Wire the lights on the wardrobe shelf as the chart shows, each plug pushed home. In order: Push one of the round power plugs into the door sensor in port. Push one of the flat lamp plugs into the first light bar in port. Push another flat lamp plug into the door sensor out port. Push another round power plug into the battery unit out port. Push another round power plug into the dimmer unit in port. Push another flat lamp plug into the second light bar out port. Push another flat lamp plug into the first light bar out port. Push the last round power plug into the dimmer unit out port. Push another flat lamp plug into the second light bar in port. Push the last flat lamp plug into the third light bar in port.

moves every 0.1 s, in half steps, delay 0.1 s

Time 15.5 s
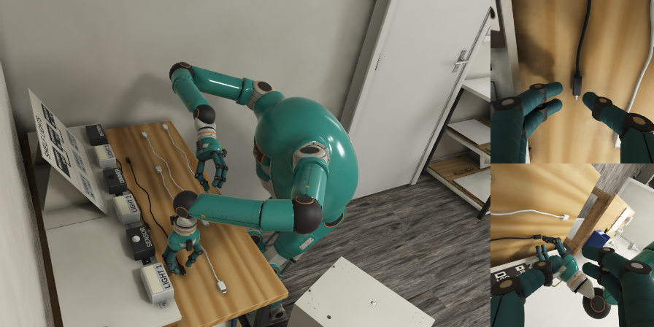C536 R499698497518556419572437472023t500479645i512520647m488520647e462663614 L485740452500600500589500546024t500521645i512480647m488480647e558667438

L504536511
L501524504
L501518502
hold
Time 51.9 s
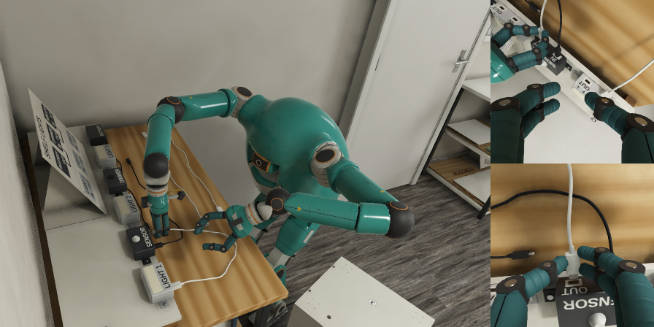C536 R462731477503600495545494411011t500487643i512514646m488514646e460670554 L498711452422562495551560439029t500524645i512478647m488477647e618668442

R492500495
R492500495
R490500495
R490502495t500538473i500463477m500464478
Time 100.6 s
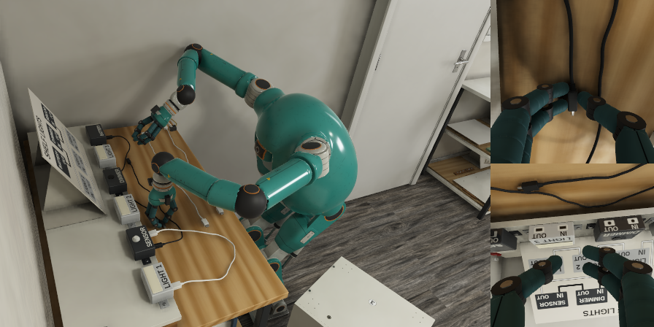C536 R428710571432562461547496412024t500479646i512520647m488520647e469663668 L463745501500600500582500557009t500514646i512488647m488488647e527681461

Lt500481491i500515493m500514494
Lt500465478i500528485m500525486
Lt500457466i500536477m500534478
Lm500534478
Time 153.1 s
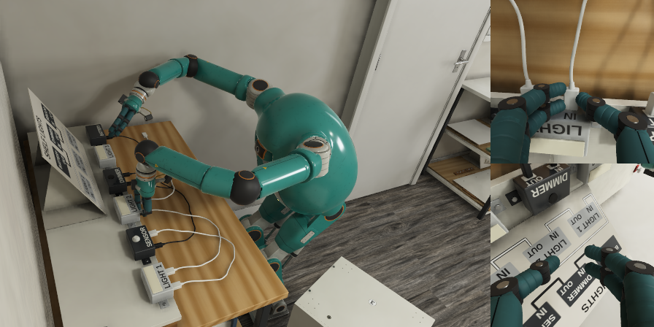C536 R412695552462550422542434437029t500476645i512523647m488523647e466674665 L449732498495600505543506410011t500513644i512485646m488485646e521674467

hold
hold
R502510510502502493500 Lt500468479i500528486m500528486
R504520522506506487500 Lt500488495i500510497m500510497
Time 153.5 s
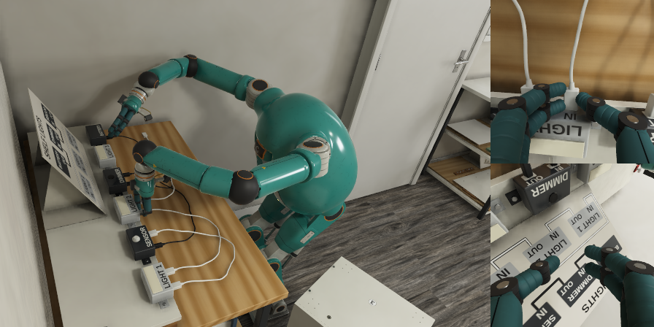C536 R412695552462550422542434437029t500476645i512523647m488523647e465674665 L449732498497600506544506410011t500513644i512485646m488485646e521674468

R505524526514510475500 Lt500501500i500499500m500499500
R505524524521516464500 Lt500502500i500498500m500498500
R504526522528524455500 Lt500503500i500497500m500497500
R503526525533530451500 Lt500503500i500497500m500496500
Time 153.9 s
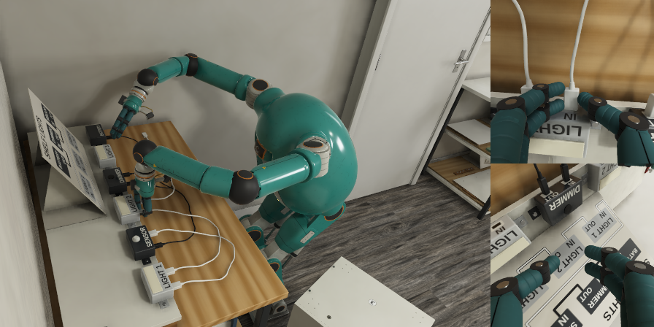C536 R413700557467564430524434429029t500476645i512523647m488523647e466673664 L449732498497600506544506411015t500515644i512483647m488483647e521674468

R505526524537536452500 L500500500t500507501i500495500m500494500
R503528525540538453500 L500496500m500494500
R503528525539540457500e490472427 L503484501m500494500
R504528526542542463500 L507472506m500495500
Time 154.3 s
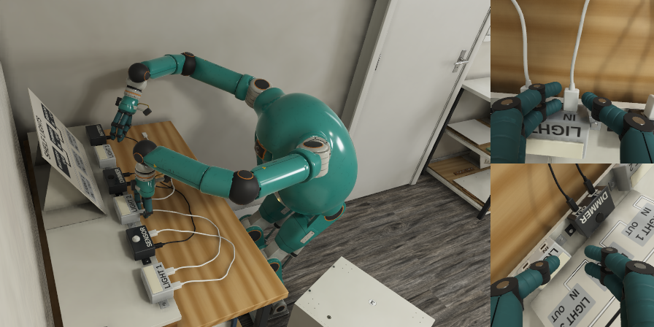C536 R414707563480589458482455413029t500476645i512523647m488523647e462668652 L449732498498600506545506411025t500521645i512479647m488479647e521674468

R505526526542540469500 L516458515501500502500t500501500m500498500
R505528524538536475500 L524448529504502505500t500501500m500501500e517468489
R504530526530528482500 L530458551514506520500
R504530528519518488500 L532470567522510536500m500502500
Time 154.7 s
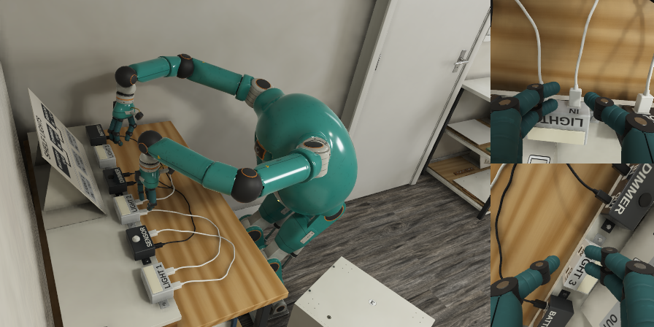C536 R416713570495599491448490415029t500476645i512523647m488523647e461664636 L452724501496600507544508411030t500523645i512477647m488475647e523670466

R505524519511508494500 L534484568525512544500
L532482567527512550500m500501500
L531486565529512553500
L528488564526512552500
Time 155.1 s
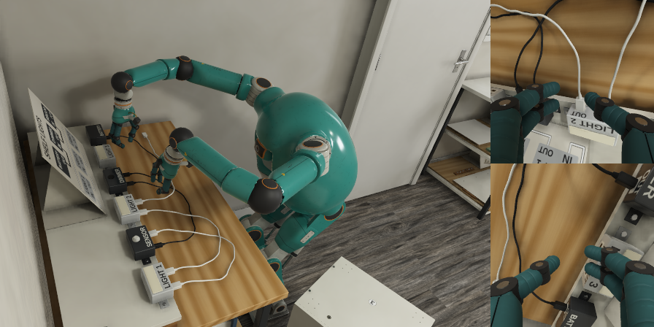C536 R416717574501600500441500419029t500476645i512523647m488523647e461665634 L459718517466591525530536412029t500523645i512477647m488477647e537671455

L528488562522512547500
L525486561519510540500
L522488554514506527500
L519490544508504514500e496504501
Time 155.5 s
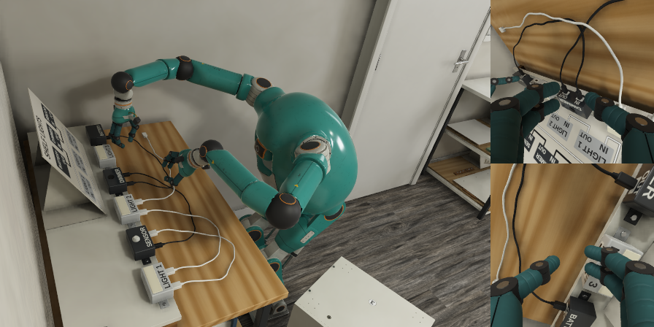C536 R416717574500600500441500419029t500476645i512523647m488523647e461665634 L464714531440567543506557418029t500523645i512477647m488477647e548677449

L510494526502502506500
L501498508501500502500
hold
hold
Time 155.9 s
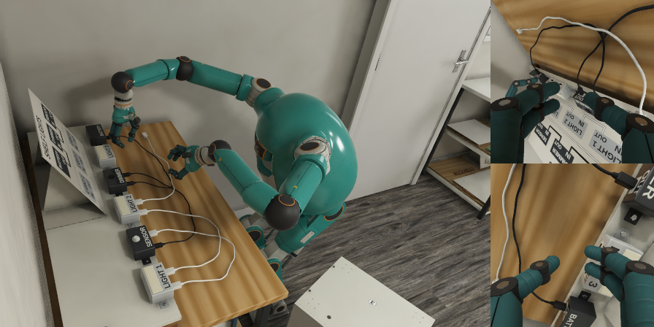C536 R416717574500600500441500419029t500476645i512523647m488523647e461665634 L466712537436561546501560420029t500523645i512477647m488477647e547677449

hold
hold
B500500496
B501501485
B501502468
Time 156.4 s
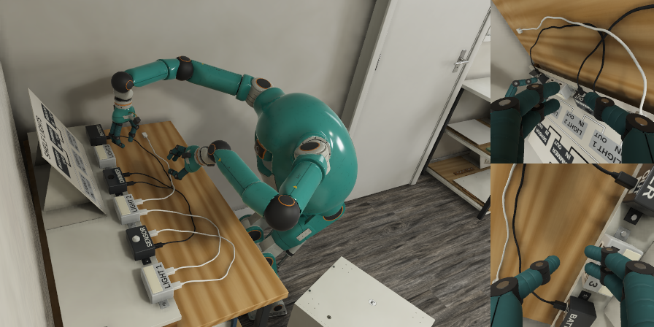C536 R416717575500600500441500419029t500476645i512523647m488523647e461665634 L466713537436561546501561420029t500523645i512477647m488477647e547677449

L500500500 B501503453
B502504442
B503504435
B503504432
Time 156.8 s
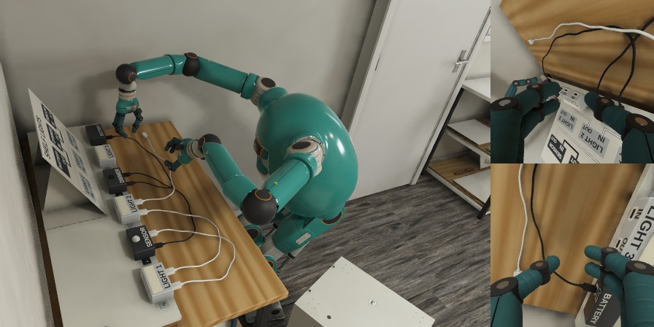C536 R416717595500600500431500428029t500476645i512523647m488523647e468665648 L461713551443562554490560421029t500523645i512477647m488477647e529677453

B502504435
B501504442
B501503454
B501502468
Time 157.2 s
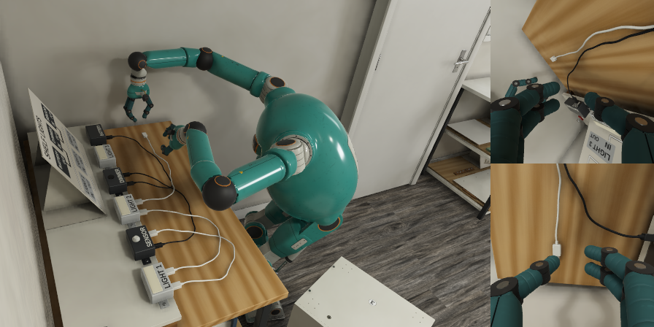C536 R421717625500600500418500443029t500476645i512523647m488523647e482665667 L456713574454562564475560424029t500523645i512477647m488477647e503677464

B501501484
hold
hold
hold
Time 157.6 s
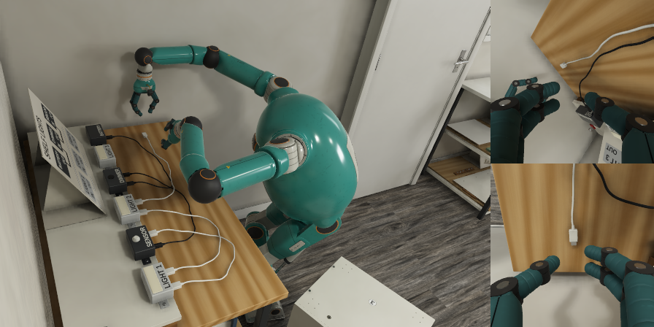C536 R423717635500600500415500448029t500476645i512523647m488523647e487665673 L455713581458562567470560426029t500523645i512477647m488477647e496677469

hold
R500518500
R498536501
R499548503
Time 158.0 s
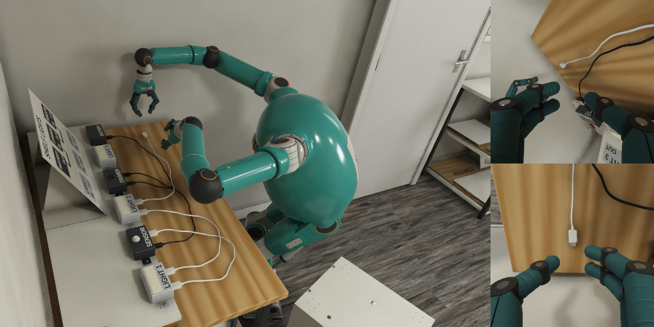C536 R423718634500600500415500448029t500476645i512523647m488523647e487666673 L455713581458561567471560426029t500523645i512477647m488477647e496677468

R499550503
R499544503
R498534501
R500518500
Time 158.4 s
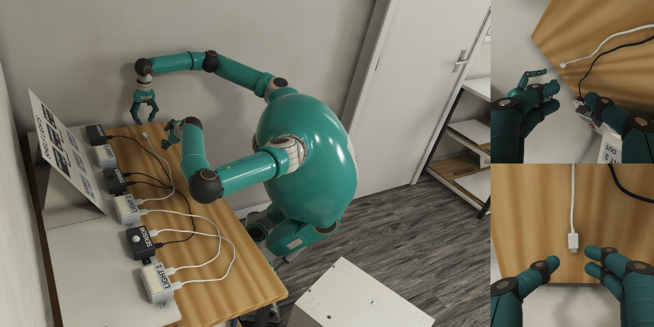C536 R423729635500600500415500448029t500476645i512523647m488523647e486671674 L455713581458562567471560426029t500523645i512477647m488477647e496677468

hold
hold
hold
R501520497500502500500
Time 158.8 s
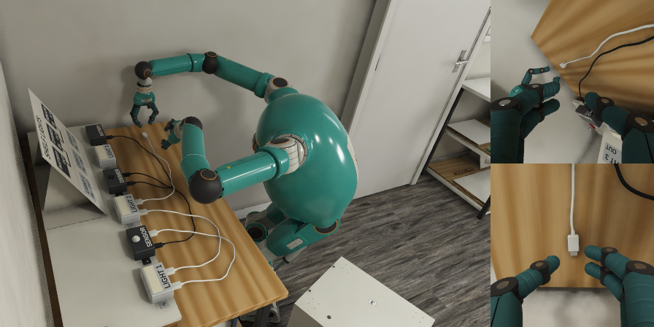C536 R423731635500600500415500448029t500476645i512523647m488523647e486672674 L455713581458561567471560426029t500523645i512477647m488477647e496677468

R502540493
R502550493500502500500
R502548495e497516499
R501538497
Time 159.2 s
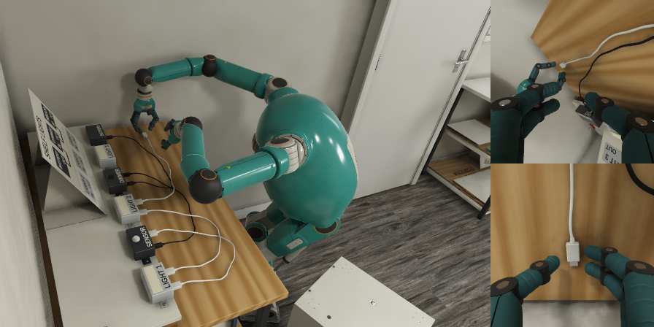C536 R423739634500600500414500449029t500476645i512523647m488523647e486676674 L455713581458562567471560426029t500523645i512477647m488477647e496677468

R499524498
R500512500
R500504500
hold
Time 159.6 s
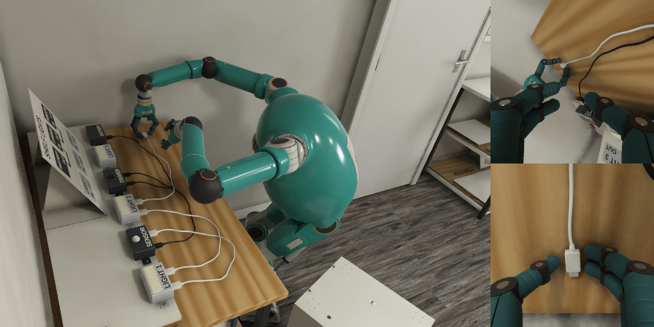C536 R423744633500600500414500449029t500476645i512522647m488522646e486678674 L455713581458561567471560426029t500523645i512477647m488477647e496677468

hold
R500500500t500504500i500495500m500495500
R499498498
Rt500504500i500495500
R500500500t500504500i500495500m500495500
R500502500t500504500i500495500m500495500
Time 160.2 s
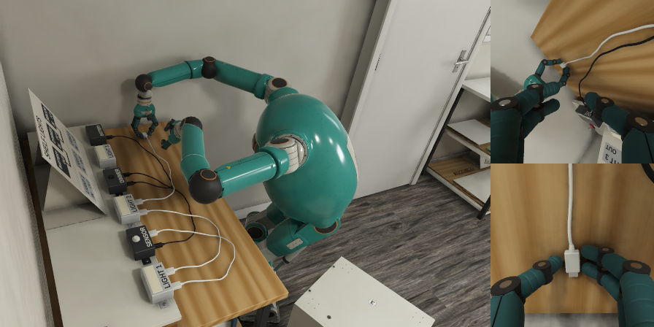C536 R423744633500600500414500449021t500480645i512518647m488518646e486677674 L455713581458562567471560426029t500523645i512477647m488477647e496677468

Rt500504500i500495500
R500502500t500499500i500495500m500495500
Rt500508497i500493498m500494498
Rt500526487i500480491m500480491
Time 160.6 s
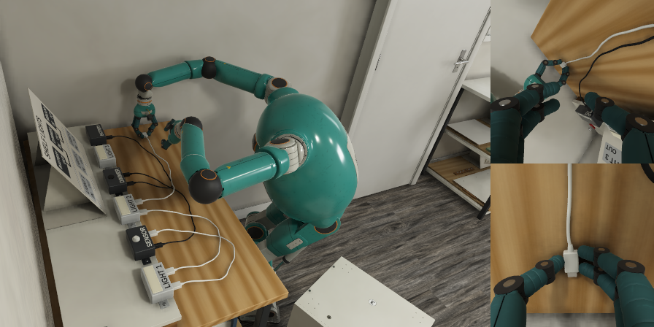C536 R423744633500600500414500449016t500482646i512514647m488514647e486678674 L455713581458561567471560426029t500523645i512477647m488477647e496677468

Rt500541473i500469482m500470483
Rt500542468i500466478m500466479
Rt500542469i500465478m500465479
Rt500541470i500464478
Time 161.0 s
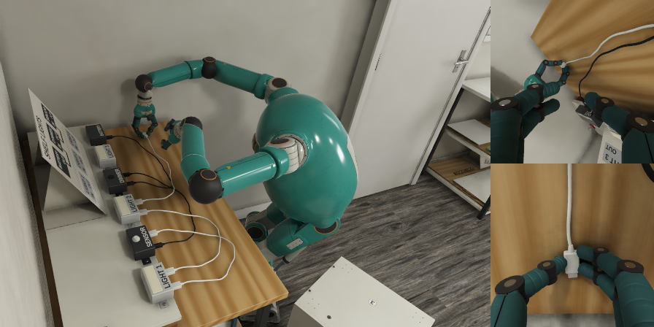C536 R423744633500600500414500449011t500486644i512513646m488514646e486678674 L455713581458562567471560426029t500523645i512477647m488477647e496677468

Rt500540471
R500498500
R503484501
R503464501
R505442502
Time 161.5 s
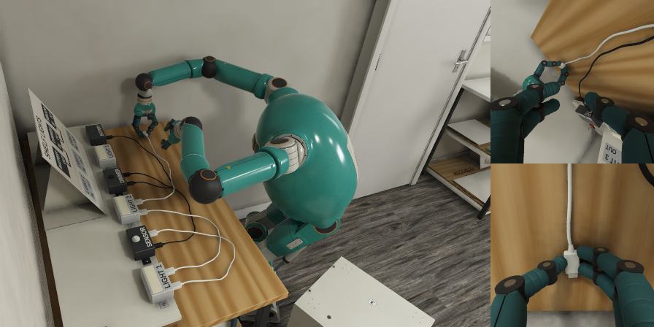C536 R424741633500600500414500449011t500486644i512513646m488513646e486677674 L455713581458562567471560426029t500523645i512477647m488477647e496677468

R508424503
R508412503e510452505
R508410503
R505424502
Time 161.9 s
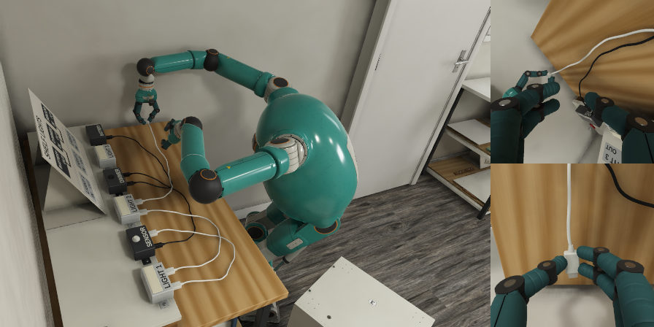C536 R425724634500600500414500449011t500486644i512513646m488513646e487669675 L455712581458561567470560426029t500523645i512477647m488477647e496677468

R503444501
R501470502
R500490500
hold
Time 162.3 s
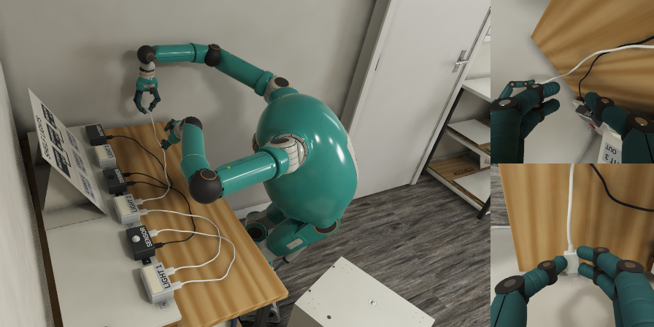C536 R426714634500600500414500449011t500486644i512513646m488513646e488664675 L455713581458561567471560426029t500523645i512477647m488477647e496677468

hold
B500500502
B500500510
B500500525
Rt500540472i500464477m500464478 B500500542
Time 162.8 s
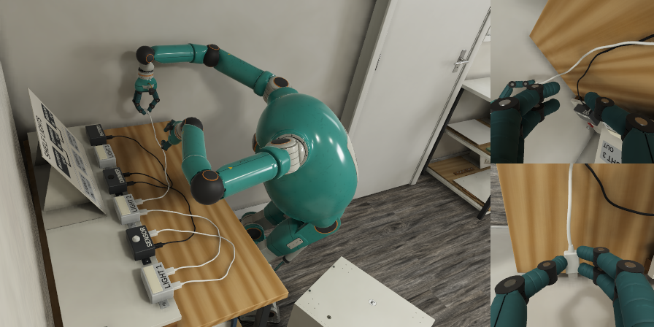C536 R425714631500600500415500447011t500486644i512513646m488513646e487664673 L455713578457562566472560425029t500523645i512477647m488477647e497677468

B500499555
B500499563
B500499567
B500499566
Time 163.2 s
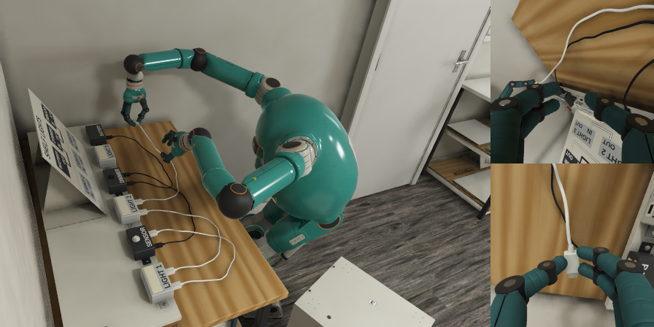C536 R419714604500600500425500434011t500486644i512513646m488513646e474664658 L458713557446561558485560422029t500523645i512477647m488477647e516677456

B500499560
B500500549
R500500500498500501500 B500500535
B500500519
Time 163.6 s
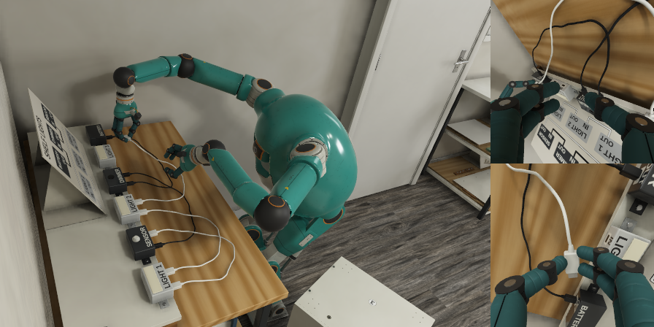C536 R417714576500600500438500422011t500486644i512513646m488513646e462664638 L464713537437561548499561420029t500523645i512477647m488477647e540677447

R499500503
R499500503
hold
hold
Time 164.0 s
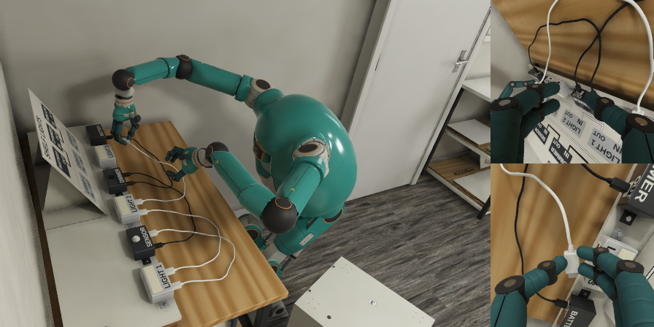C536 R417714573500600499439500421011t500486644i512513646m488513646e460664634 L465713535436562546500560420029t500523645i512477647m488477647e545677446

hold
R506508500500490500500
R511516500498476501500
R511520500497462499500
R508518499496448500500
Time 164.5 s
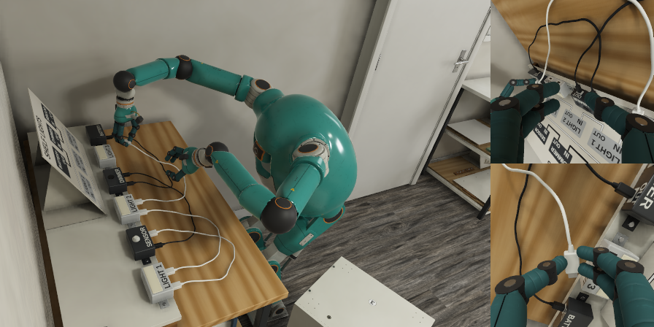C536 R419716573500600499446499416011t500486644i512513646m488513646e460665636 L465713534436562546500560420029t500523645i512477647m488477647e545677446

R507522497494434500500
R507524497494424500500e497512510
R503526497494420502500
R498526494493420503500
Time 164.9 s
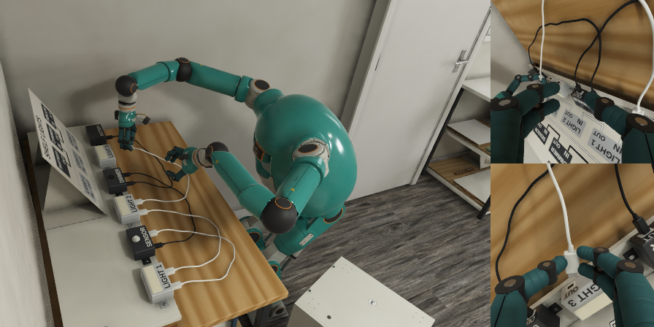C536 R420721572502600496491496400011t500486644i512513646m488513646e460668638 L465713535436562546501561420029t500523645i512477647m488477647e545677446

R493528492493432503500
R488530490494448502500
R483528489496470501500
R481524490
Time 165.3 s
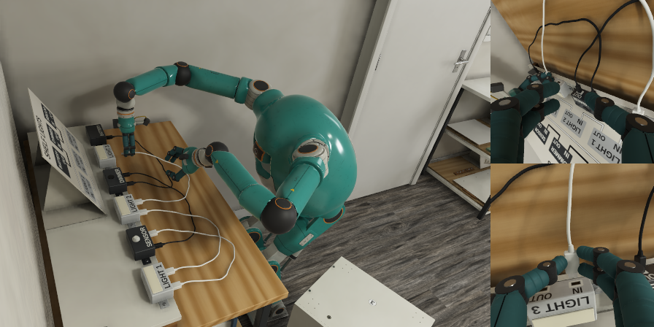C536 R419727571504600492541491409011t500486644i512513646m488513646e459673637 L465713535436562546500560420029t500523645i512477647m488477647e545678446

R487512494t500539473i500463476m500464477
hold
R500500500
hold
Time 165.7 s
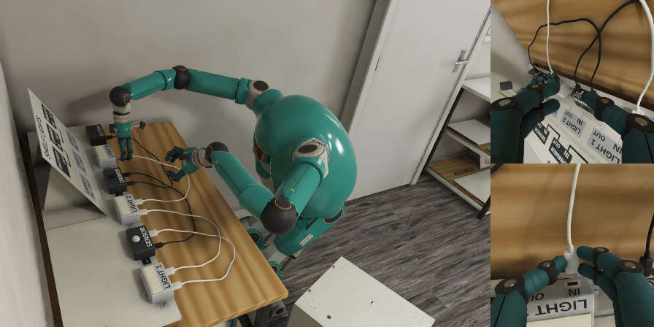C536 R417730569504600492545491411011t500486644i512513646m488513646e458675634 L465713534436562546501560420029t500523645i512477647m488477647e545678446

hold
hold
hold
R499498503
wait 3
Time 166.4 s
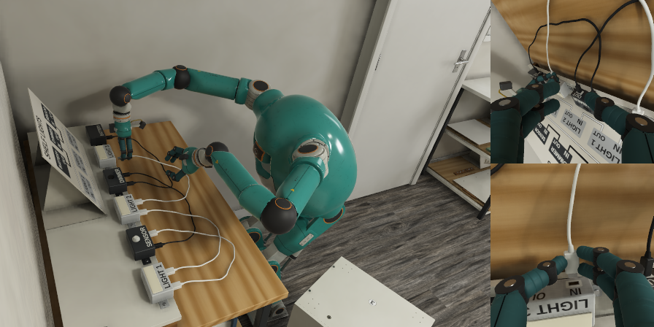C536 R416730570504600492545491411011t500486644i512513646m488513646e458675635 L465713534436562546501560420029t500523645i512477647m488477647e545678446

R496502495504500499500
R491504493506500498500
R491504493
R492502495502500499500
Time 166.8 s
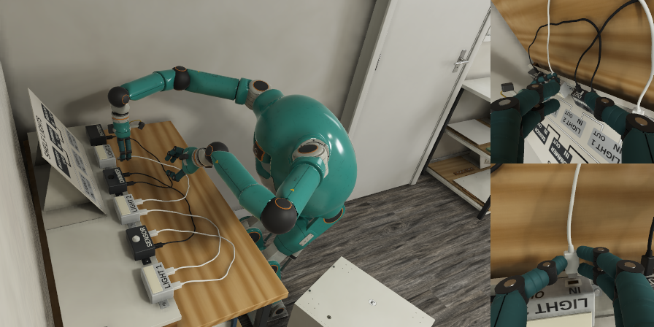C536 R415730569505600494545492411011t500486644i512513646m488513646e458675632 L465713534436562546501560420029t500523645i512477647m488477647e545678446

R490500497
R490500495
R492500495
R492502495
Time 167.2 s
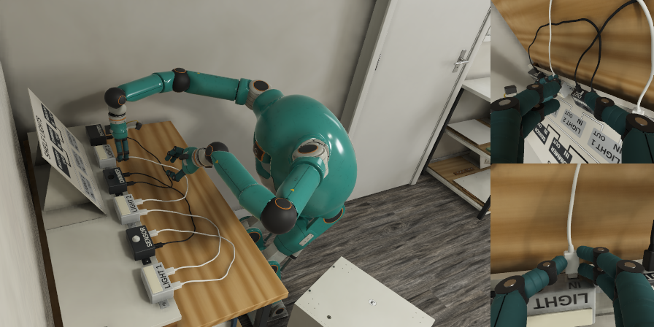C536 R414730568505600495545493411011t500486644i512513646m488513646e458675628 L465713535436562546500560420029t500523645i512477647m488477647e545678446

R492502495
R492502497
hold
hold
